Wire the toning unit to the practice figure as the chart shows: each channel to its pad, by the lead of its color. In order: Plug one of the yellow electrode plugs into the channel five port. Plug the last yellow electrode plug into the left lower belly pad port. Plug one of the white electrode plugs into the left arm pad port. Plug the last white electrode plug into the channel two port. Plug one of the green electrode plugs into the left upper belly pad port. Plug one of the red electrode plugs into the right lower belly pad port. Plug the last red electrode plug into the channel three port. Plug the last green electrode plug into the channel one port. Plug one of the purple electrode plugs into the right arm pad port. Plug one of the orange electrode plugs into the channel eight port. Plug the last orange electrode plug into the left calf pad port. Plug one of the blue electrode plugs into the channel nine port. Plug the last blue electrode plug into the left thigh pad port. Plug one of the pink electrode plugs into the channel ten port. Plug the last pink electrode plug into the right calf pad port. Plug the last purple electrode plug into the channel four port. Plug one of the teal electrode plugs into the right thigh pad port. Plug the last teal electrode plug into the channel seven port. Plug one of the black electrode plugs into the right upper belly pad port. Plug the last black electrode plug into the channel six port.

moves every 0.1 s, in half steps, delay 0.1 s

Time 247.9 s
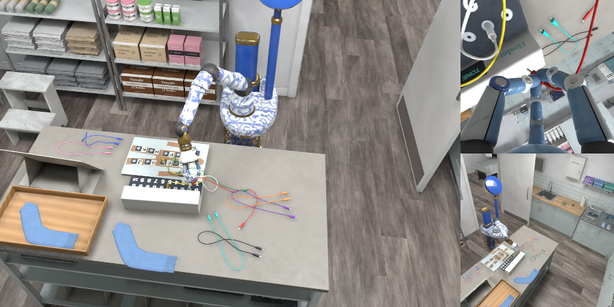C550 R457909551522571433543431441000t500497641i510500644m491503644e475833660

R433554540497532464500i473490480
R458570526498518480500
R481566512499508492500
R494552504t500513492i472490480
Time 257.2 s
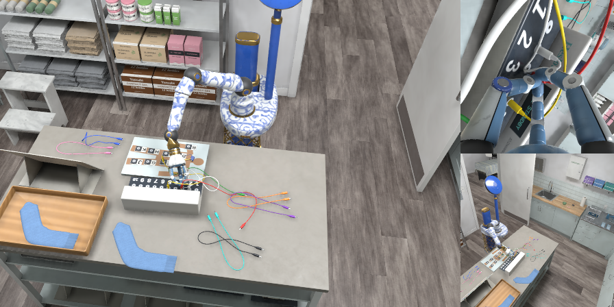C550 R446930558524557422499419441000t500498641i510499645m492506645e456848669

R500506502
R500512504t500515489i469489475m528483475
R498516502i468488474m528482474
R498514498t500515489m527482475
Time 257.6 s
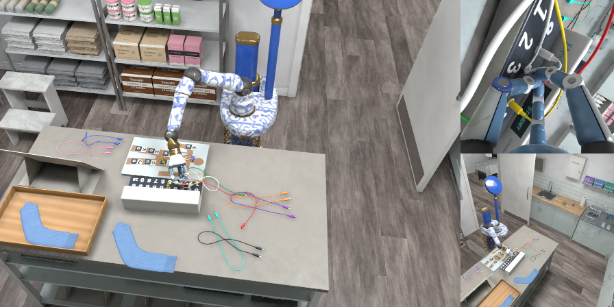C550 R446931558524557422499419441000t500499641i509500644m494506644e455849669

R500508500
R500498500t500491506i499505502m497499502
R500496500t500494506i497503502m499498502
Rm500498502
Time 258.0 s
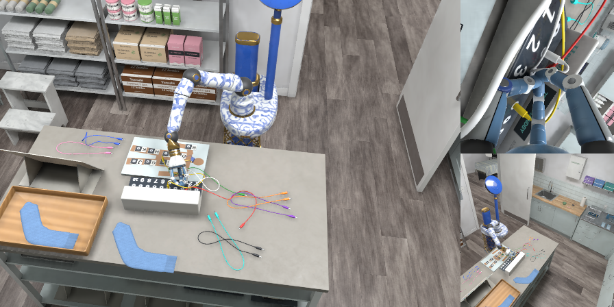C550 R446932558524557422499419441000t500497643i511501646m492506646e455849669

Rt500500503i493501500m504497500
Rt500503501i493499499m505497499
Rt500500501i496500499m502499499
R500498500t500491500i502504498m497502499
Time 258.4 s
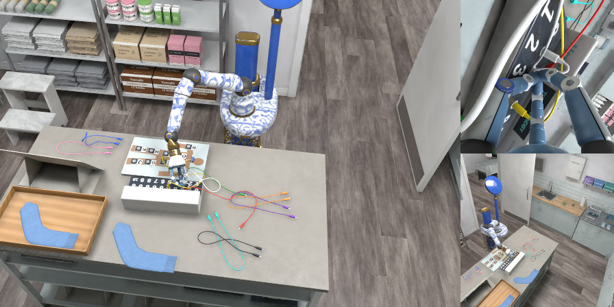C550 R446932558524557422499419441000t500496647i509504649m491505648e455849669

R500494500t500492500i501503498m499500499
R500488500t500495500i501503498m499500499
R500482500t500494500i506505499m495503500
R500478500t500492500i508505500m493504500
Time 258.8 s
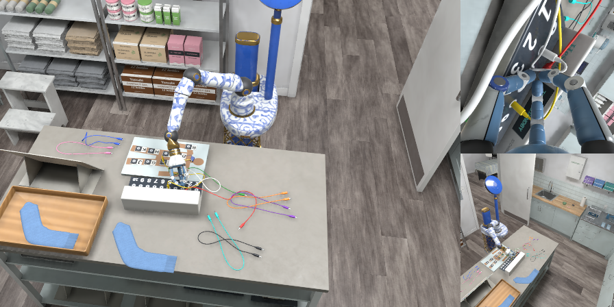C550 R446930558524557422499419441007t500488647i510506646m490506647e456848669

R500474500i507503501
R500470500m496502500
R500466500
R502476498
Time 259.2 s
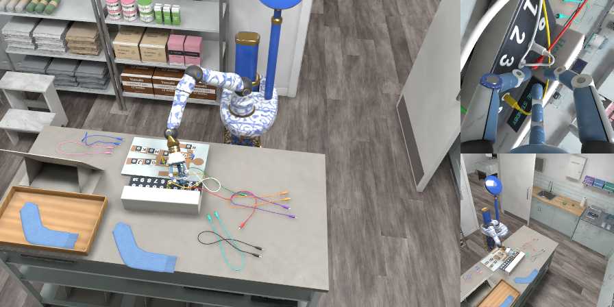C550 R446924558524557422499420441023t500480647i517510647m483509647e458844670

hold
R500500500
hold
R500498502
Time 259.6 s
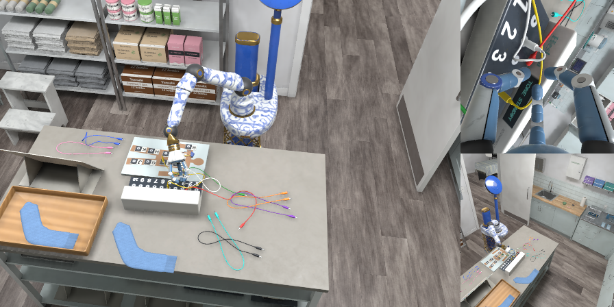C550 R446922558524557422499419441024t500480647i517510647m483510647e459843670

R495484516
R487462537
R484438547
R486424545
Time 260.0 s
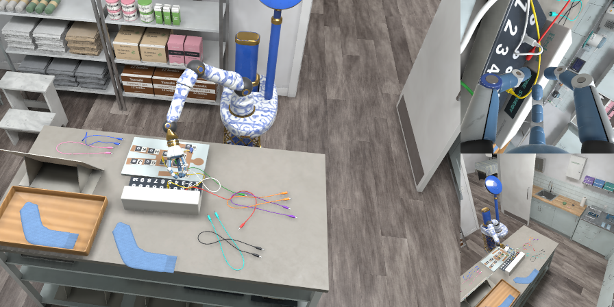C550 R444914565524557422499419441024t500480647i517510647m483510647e461837675

R502448524511510485500
R524488498523526464500
R535508481530536453500
R535508481534540451500
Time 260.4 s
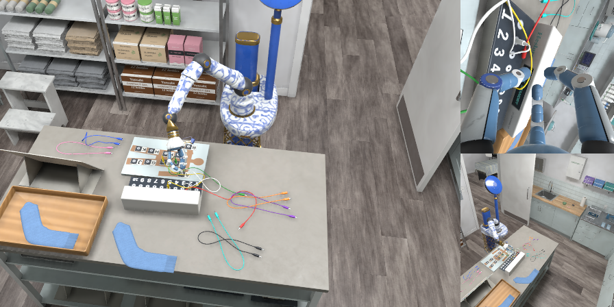C550 R447909567524563426471432433024t500480647i518510647m483510647e469830673

R533502483534542455500
R533500483535542457500
R531498483533544457500
R529500486533546459500
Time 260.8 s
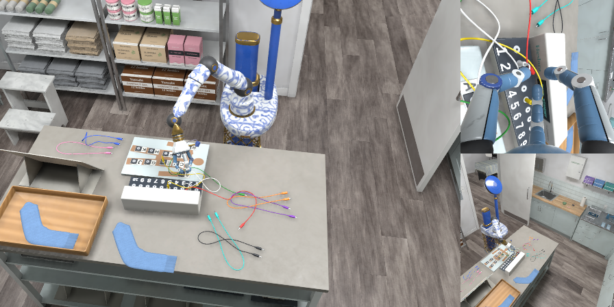C550 R454909563525572436431467436024t500480647i518510647m483510647e479827664

R529498486533548461500
R529498486535550463500
R529500484533552465500
R529500484533552465500
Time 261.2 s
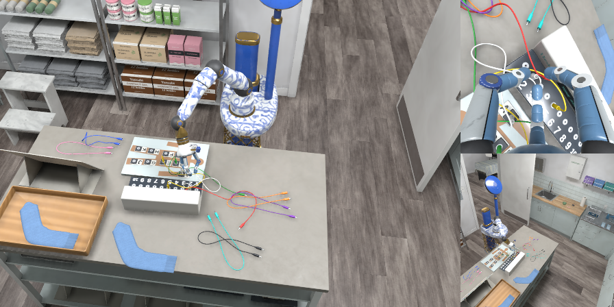C550 R461909560524580446406504465024t500480647i518510647m483510647e487827656

R529500486533552467500
R529500486534554471500
R529500486534556473500
R531500483532556473500
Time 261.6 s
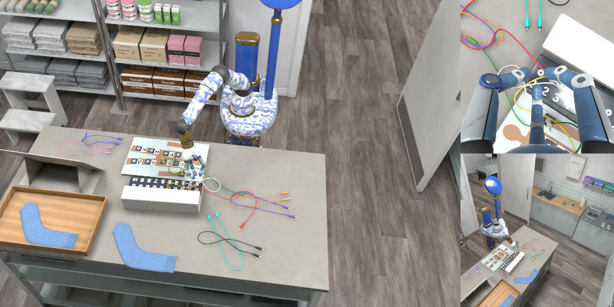C550 R467909557523587457405530510024t500480647i518510647m483510647e494829649

R533498483532558475500
R535500483532560477500
R539500481531558481500
R540500479531556483500
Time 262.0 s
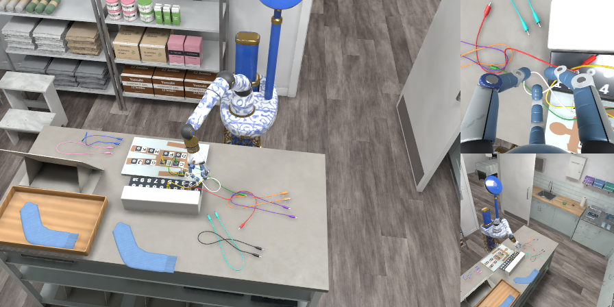C550 R475909554522592468427537557024t500480647i518510647m483510647e500833641

R529498486521540488500
R512500495508518495500
R500500500502504498500
hold
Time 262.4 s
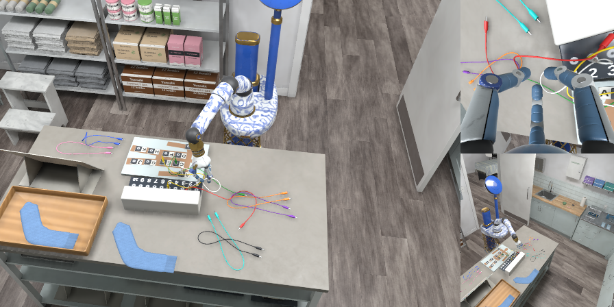C550 R478909552522594473441535573024t500480647i518510647m483510647e503836638

hold
R525500508495472510500t500501500i499499500m501500500
R547500514492446521500
R551500514490436525500
